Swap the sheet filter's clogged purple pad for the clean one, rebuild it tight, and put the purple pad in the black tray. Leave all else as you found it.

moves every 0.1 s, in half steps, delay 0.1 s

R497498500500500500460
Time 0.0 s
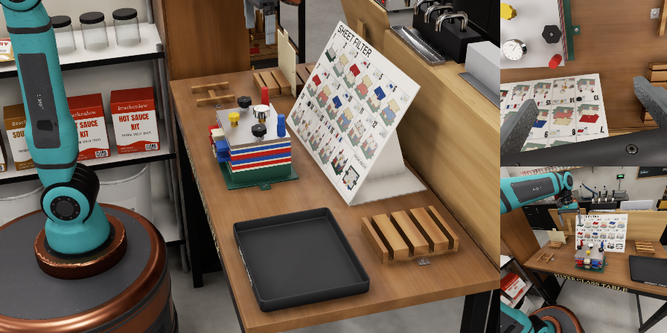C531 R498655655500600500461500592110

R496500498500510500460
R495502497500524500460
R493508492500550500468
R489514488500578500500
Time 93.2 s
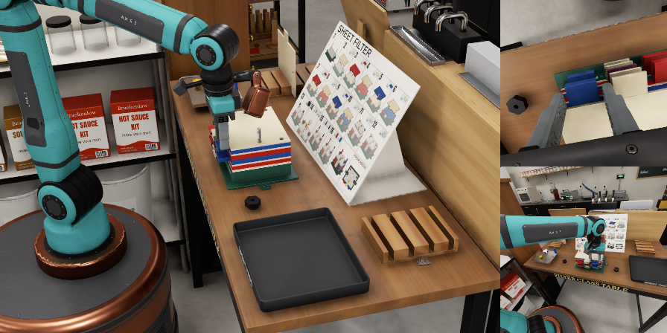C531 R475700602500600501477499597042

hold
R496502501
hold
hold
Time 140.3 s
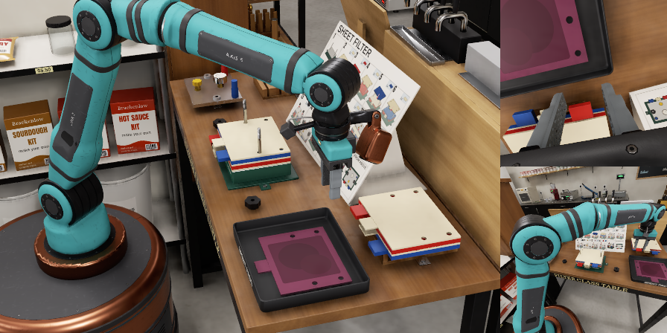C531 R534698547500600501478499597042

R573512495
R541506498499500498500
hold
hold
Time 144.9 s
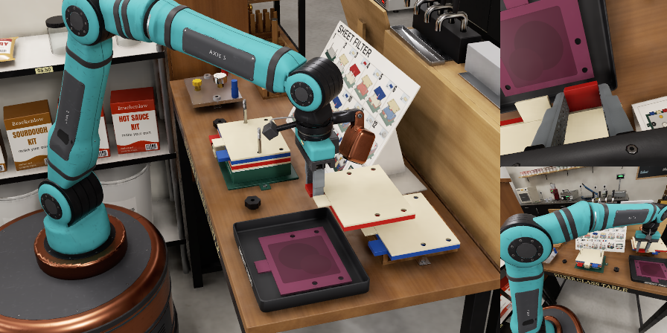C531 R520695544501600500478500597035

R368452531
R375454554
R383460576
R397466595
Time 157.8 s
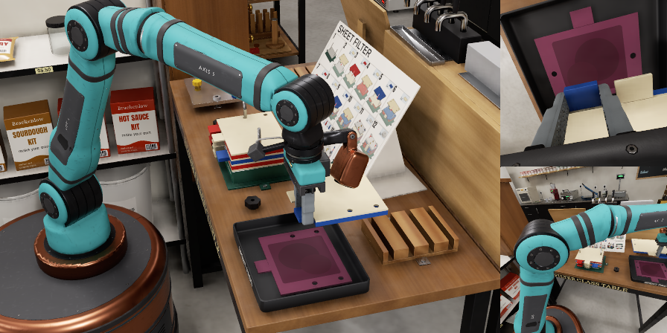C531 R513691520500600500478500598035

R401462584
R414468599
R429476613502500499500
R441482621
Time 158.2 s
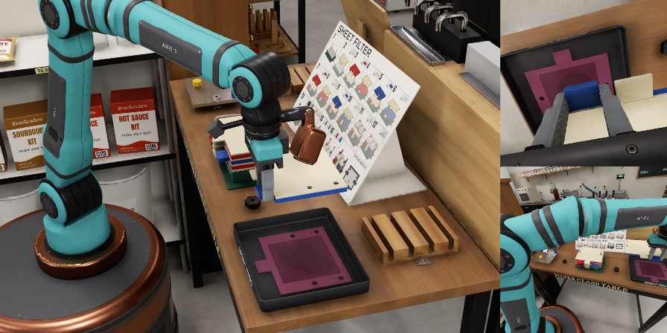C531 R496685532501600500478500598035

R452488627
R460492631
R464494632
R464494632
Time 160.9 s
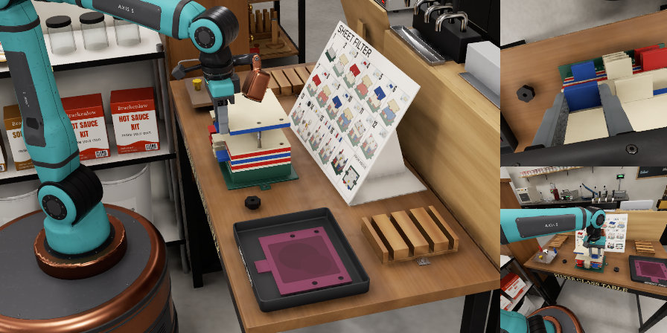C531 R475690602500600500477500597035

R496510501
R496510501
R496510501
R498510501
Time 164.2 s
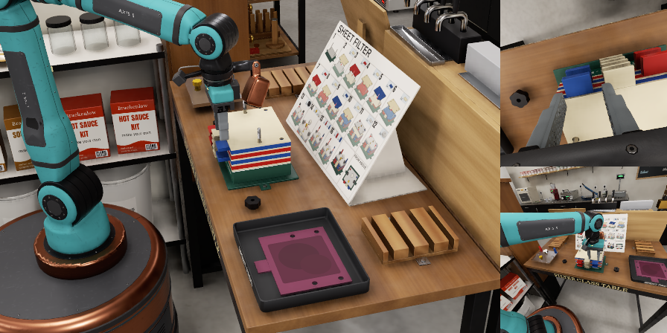C531 R474692605501600499478501598042

R474476629
R475486636
R475490639
R475494639
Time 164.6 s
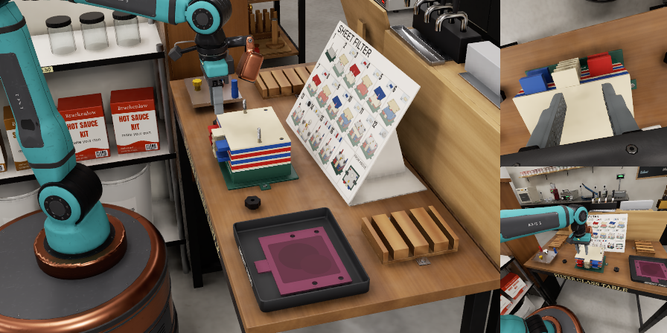C531 R471686624501600499478501598042

R475496639
R475496639503500500514
R478500639
R481502639
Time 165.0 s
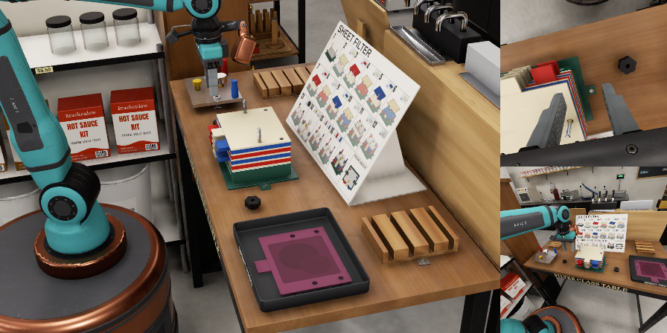C531 R467685647501600498478502598051

R482504641
R482506641
R484508639
R484510639
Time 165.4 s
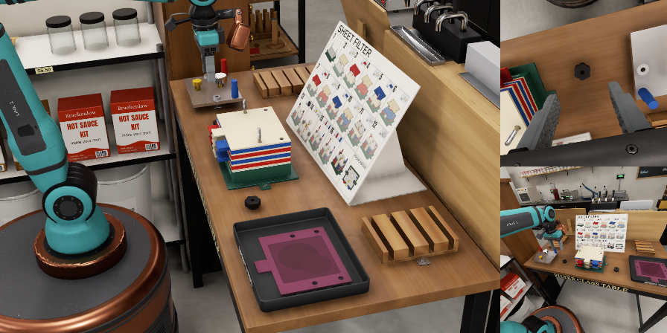C531 R464686670501600499478501598056

R484510639
R484510639
R484510634
R486510624
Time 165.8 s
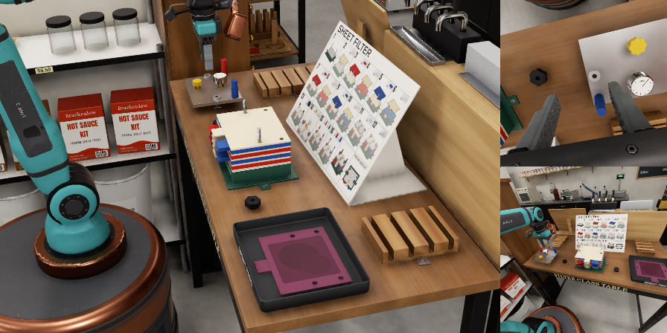C531 R462688692501600499478501598056

R489508597
R492506570
R495504539
hold
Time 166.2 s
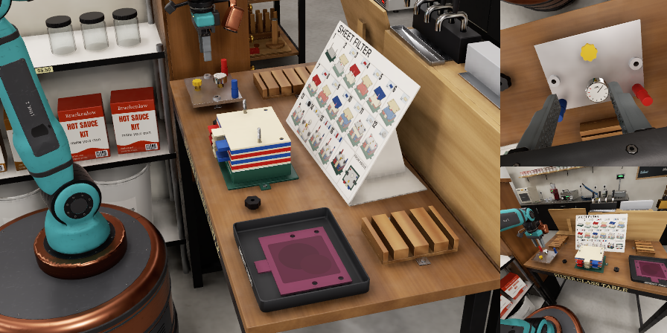C531 R460689710501600499478501598056

hold
R498498501
hold
hold
R503504500501480502500
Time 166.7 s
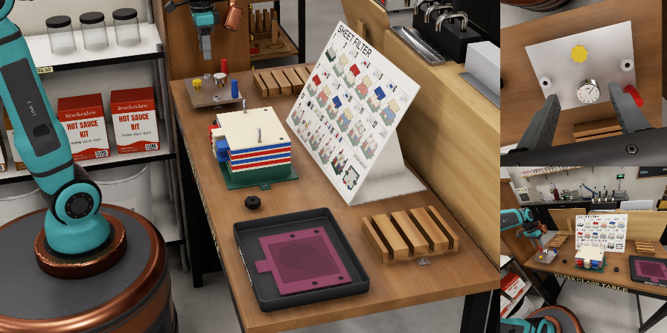C531 R460690712501600500478501598056

R507512502501458502500
R513522502500430500500
R517530504500408500500
R520538504500392500500
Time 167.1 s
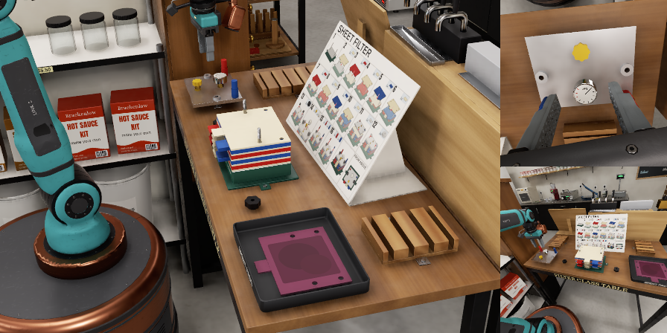C531 R461691712500600500460500592056

R520542504500384500500
R520546504500380500500
R521548503502380499500
R521552503502386499500
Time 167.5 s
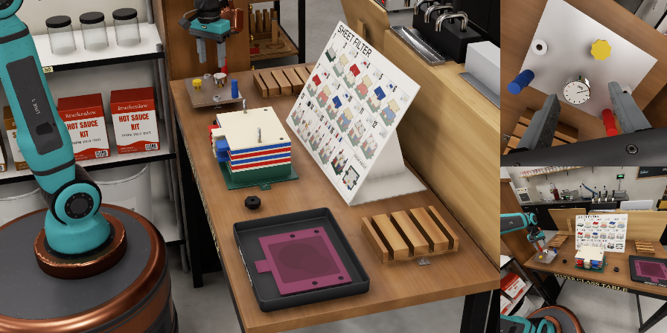C531 R464698713500600500413500550056

R520554504502398499500
R514554504500420500500
R510550502500444500500
R506534500500468500500
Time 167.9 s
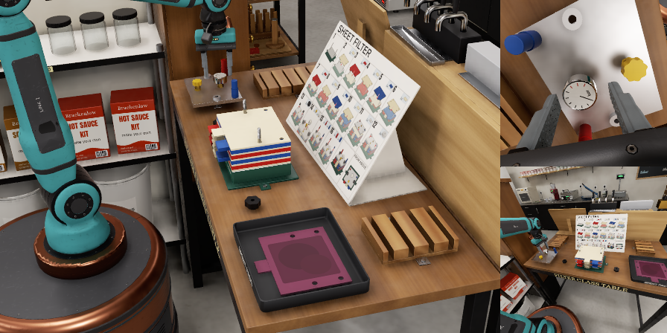C531 R468707714500600500400500492056

hold
R499504498
hold
hold
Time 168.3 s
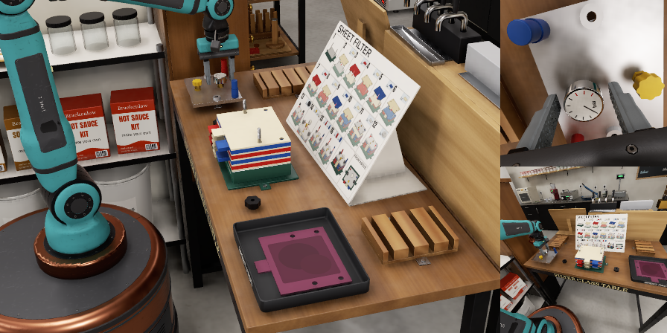C531 R469712714500600500402500478056

hold
R497498500500500500460
R497498500500500500460
R497498500500500500460
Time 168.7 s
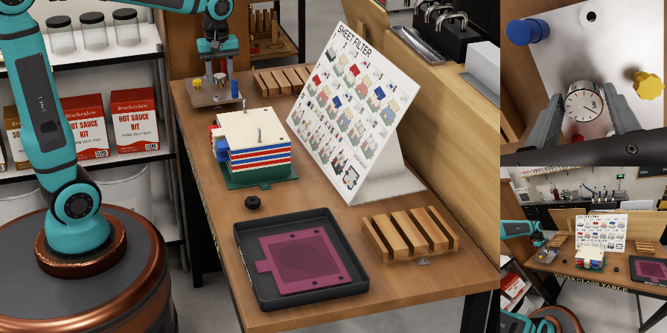C531 R469712714500600500402500478039

R499498498500500500490
R499492498500500500490
R499484498500500500490
R499472498
R497460500
R497452500
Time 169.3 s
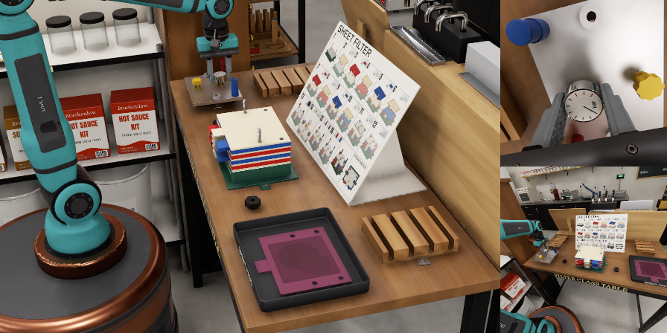C531 R469710714500600500402500478038

R497442500
R500448500
R500462500
hold
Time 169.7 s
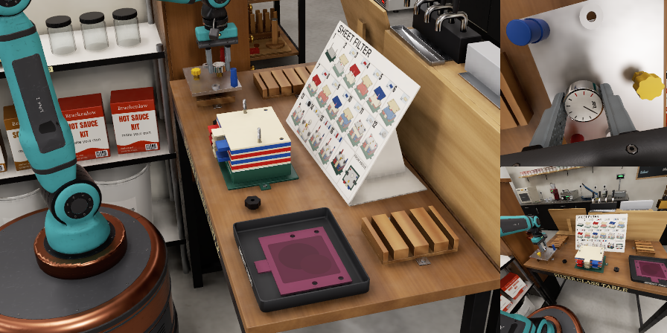C531 R469703714500600500402500478038

R499490498
hold
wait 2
R499474498
R499452498
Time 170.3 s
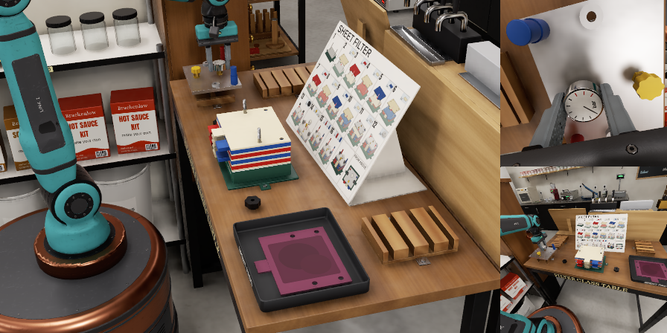C531 R469702714500600500402500478038

R499424496
R499404490
R506390471
R514390446
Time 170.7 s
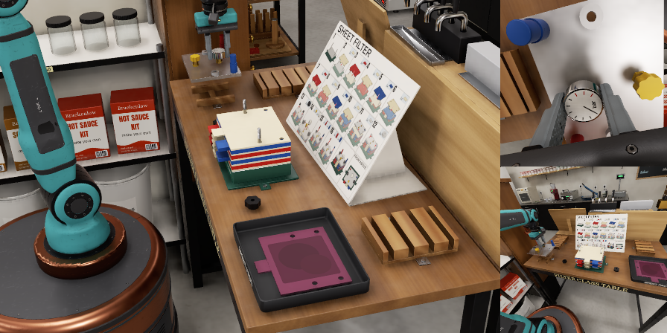C531 R469691713500600500402500478038

R524410415
R531438390
R537466375
R539482368
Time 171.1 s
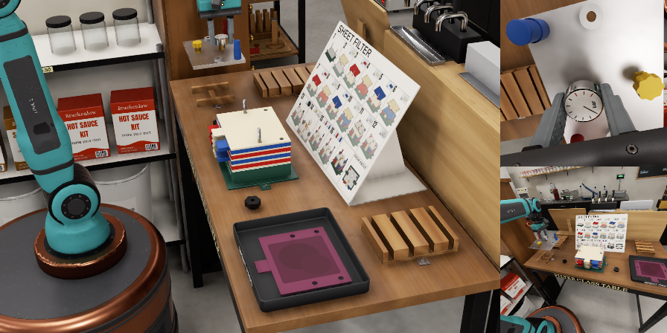C531 R473678700500600501402500478038

R539490365
R540492364
R539494362
R539494362
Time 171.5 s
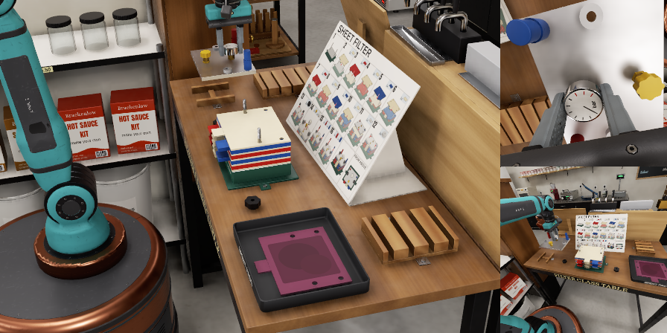C531 R480677678500600501403500478038

R539494362
R540494364
R540494364
R537494364
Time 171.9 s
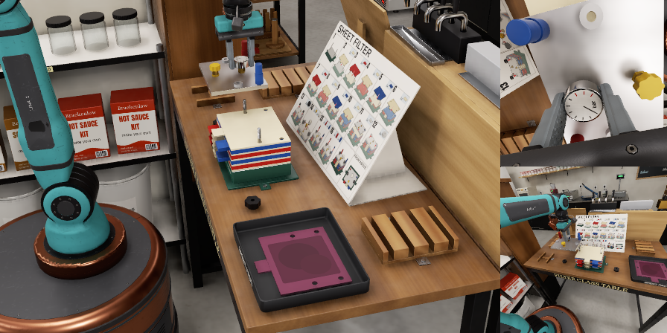C531 R487677656500600501402500478038

R537494364
R537494366
R534498378
R530502394
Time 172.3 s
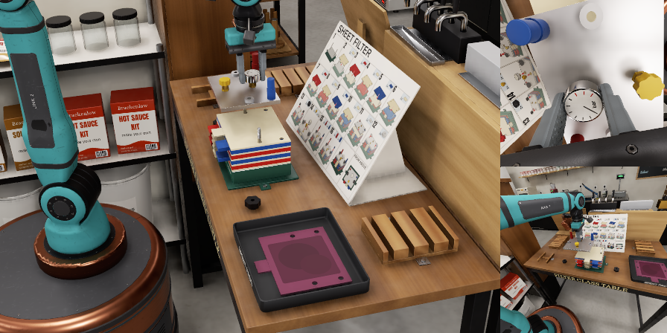C531 R494676634500600501402500478038

R521512421
R513520448
R505516472
hold
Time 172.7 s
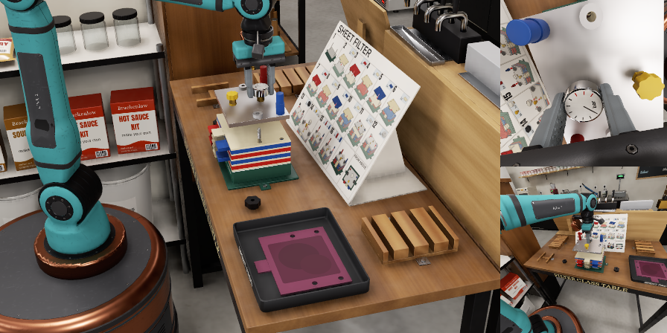C531 R497680622500600501402500478038

hold
hold
hold
R498496501
R498500501
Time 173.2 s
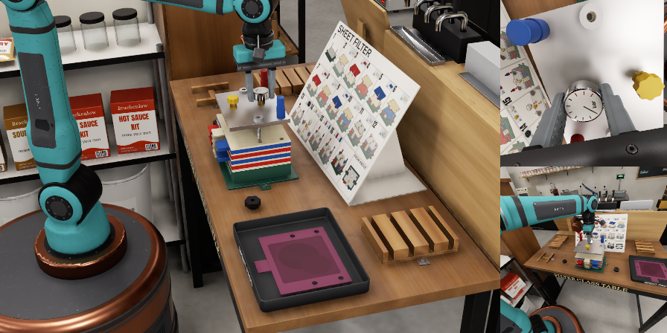C531 R498681621500600500402500478038

R498504501
R497506500
R497506500
R497506500
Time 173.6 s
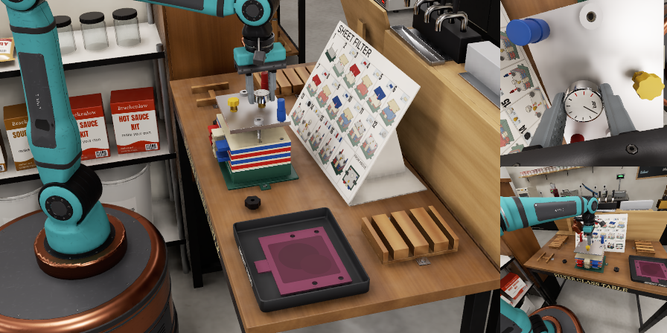C531 R498682621500600500402500478038

R497506500
R496506501
R497506503
R497506503
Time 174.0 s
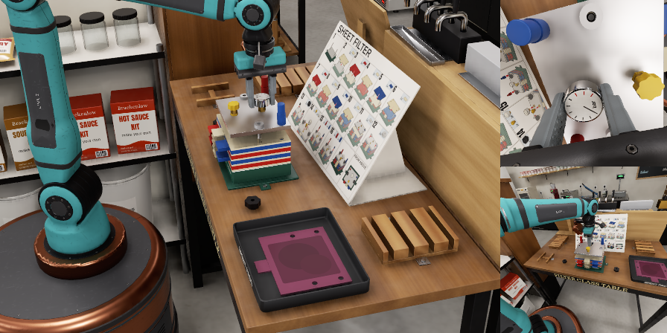C531 R498685621500600500402500478038

R498506501
R497506500
R497506500
R496506501
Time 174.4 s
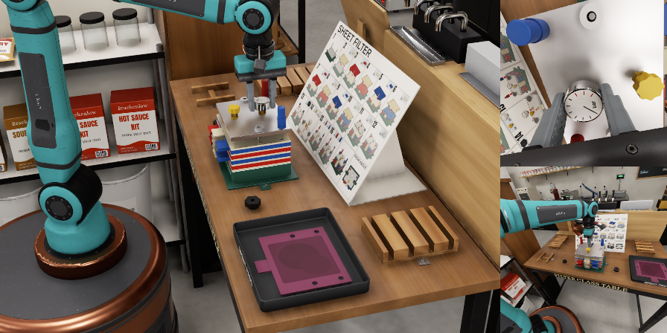C531 R498687621500600500402500478038

R496506501
R496506501
R497504500
hold
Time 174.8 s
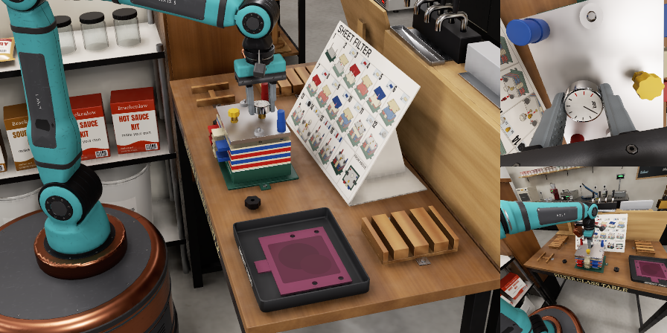C531 R498690621500600500402500478038

hold
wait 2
R497500503
R497506503
R497506503
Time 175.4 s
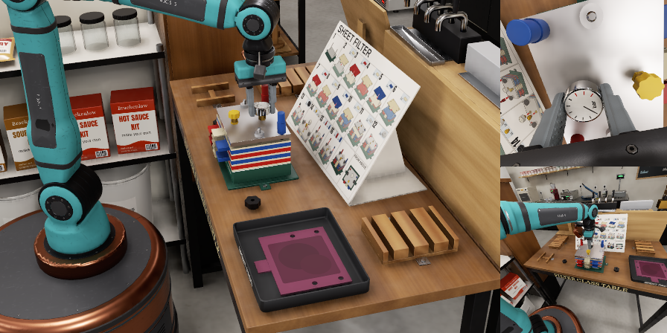C531 R498690621500600500402500478038

R497506500500500500518
hold
hold
hold
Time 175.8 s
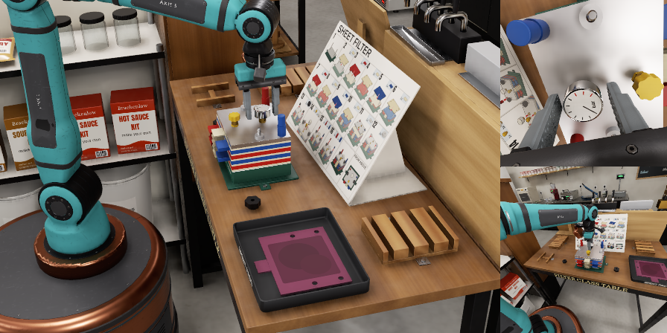C531 R498692621500600500402500478056

hold
R497498503
hold
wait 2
R497476500
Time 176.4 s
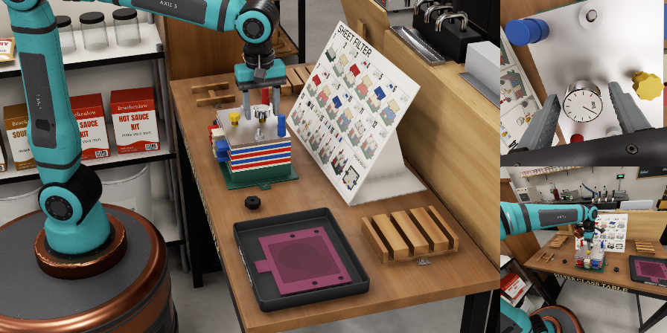C531 R498692621500600500402500478056

R495454504500504500490
R484436522500512500500
R469434546500522500500
R451450575500528500500
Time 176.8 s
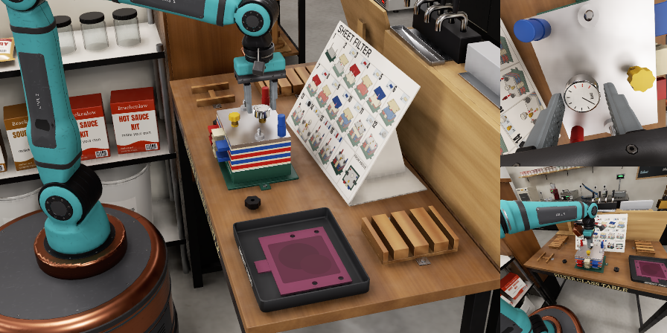C531 R497687622500600500402500480046

R437472598500530500500
R430488609500530500500
R426496613500530500500
R424500614500532500500
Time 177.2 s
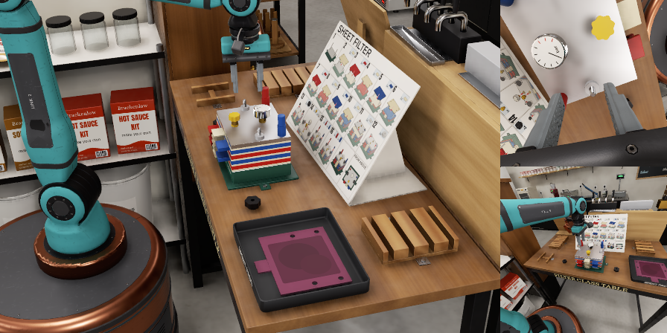C531 R488681635500600500400500496046

R426504613502532499500
R429522610503530500500
R434544600503528500500
R448576580501524502500
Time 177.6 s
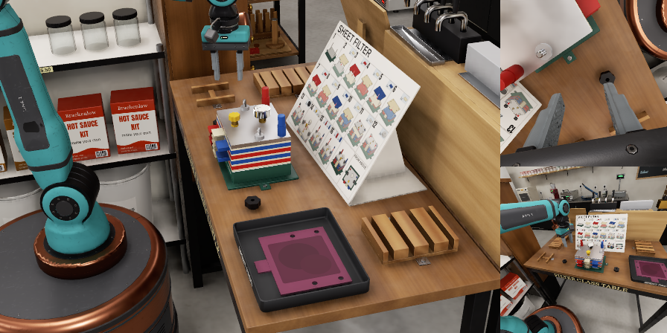C531 R477682654501600499401501514046

R462600557503520500500
R478616533503514500500
R488616516502510499500
R494596505500506500500
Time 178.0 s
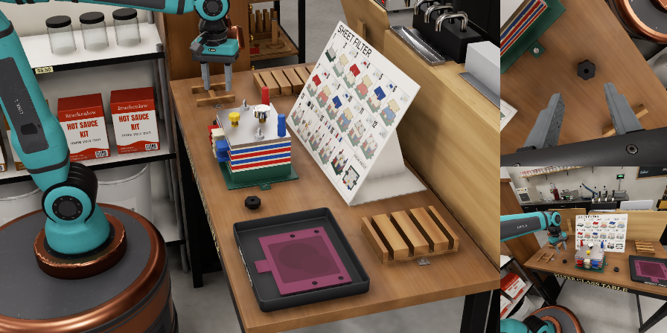C531 R470697665500600500404500526046

R496572501500504500500
R497542500
hold
hold
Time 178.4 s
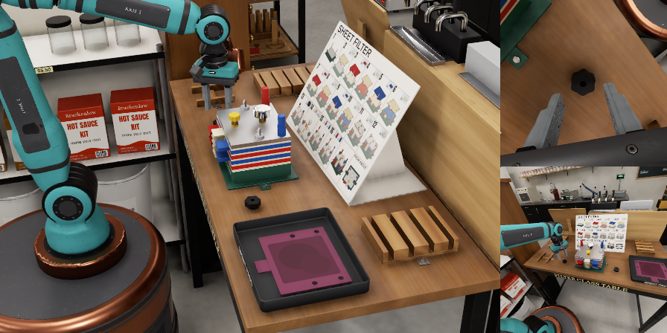C531 R469710665500600500404500529046

hold
hold
R500514500
R500530500
R500544500
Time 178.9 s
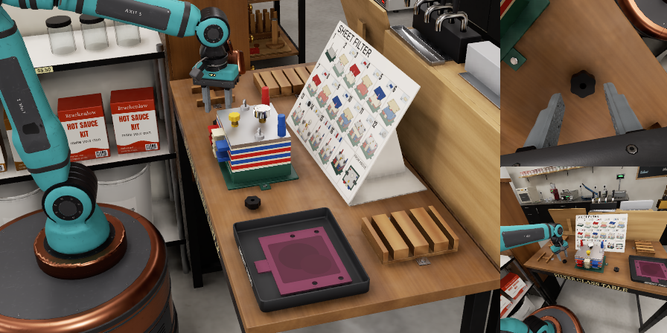C531 R469712665500600500404500529046

R500546500
R499542498
R497536500
R497524500
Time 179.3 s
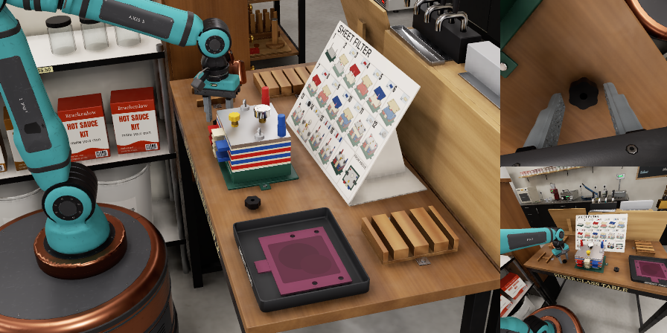C531 R469719666500600500404500529046

hold
hold
hold
hold
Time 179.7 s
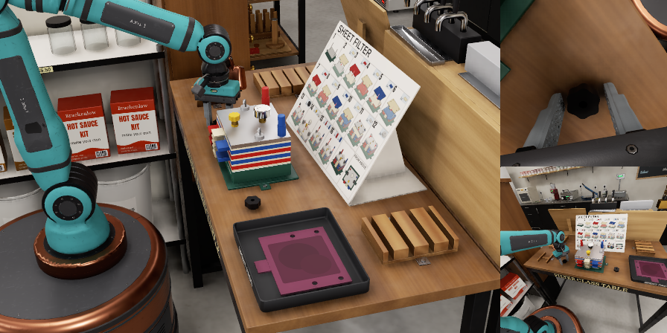C531 R469723666500600500404500529046

R499498498500500500460
R499498498500500500460
R500498500500500500460
hold
R498486501
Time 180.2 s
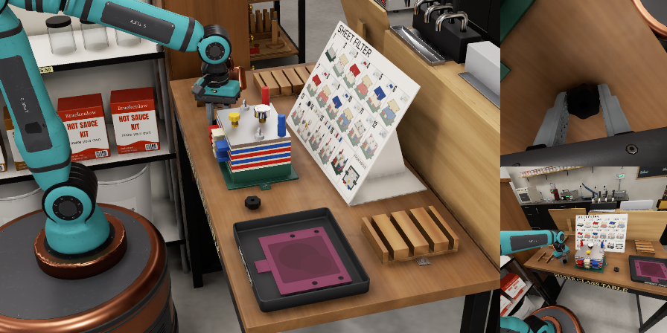C531 R469723665500600500404500529033

R497468500
R497440500
R499412498
R499390498500488500500
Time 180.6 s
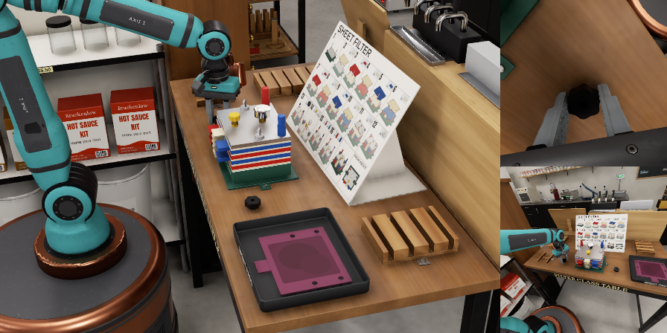C531 R469719666500600500404500529033

R497376500500468500500
R502372496500442500500
R507374486500420500500
R518388469500402500500
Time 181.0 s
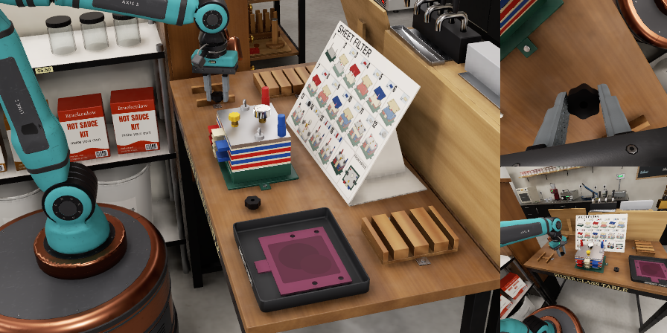C531 R469700665500600500401500515033

R530410447500392500500
R545436426498386501500
R557464410498384501500
R563486399497386500500
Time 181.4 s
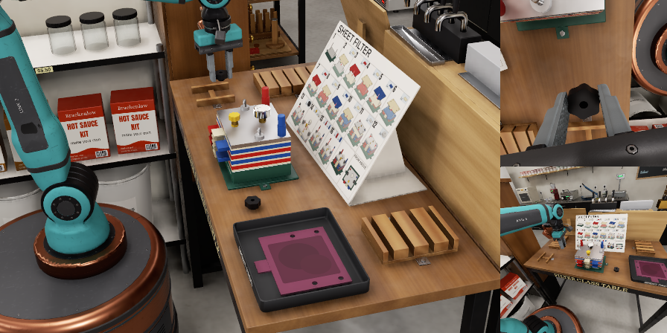C531 R474684658500600501410501457033

R564500397499392498500
R556514409499408498500
R538530435497436500500
R522534462497464500500
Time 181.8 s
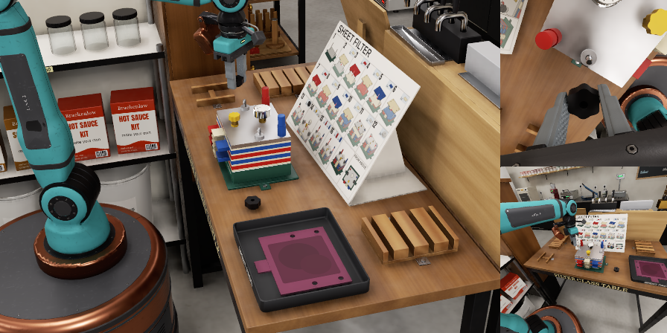C531 R484683643500600501451501413033

R508524482497484500500
hold
R499502498
hold
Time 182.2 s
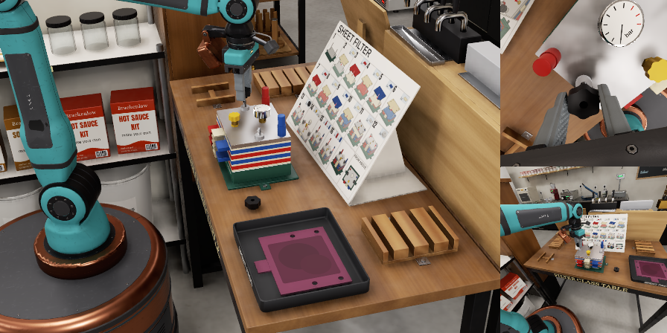C531 R487687638500600500466500406033

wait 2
R498502501
R498508501
R498512501
R497512500
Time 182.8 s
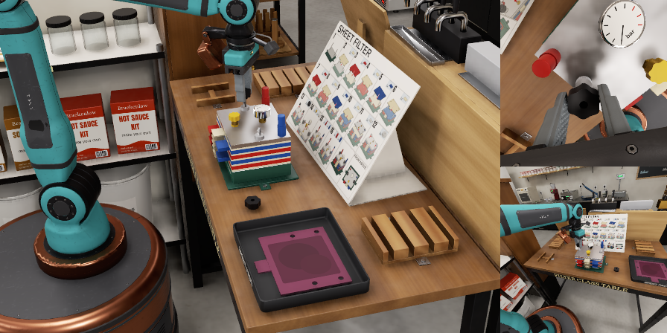C531 R487688638500600500466500406033

R497512500
R497512500
R497512500
R498512501
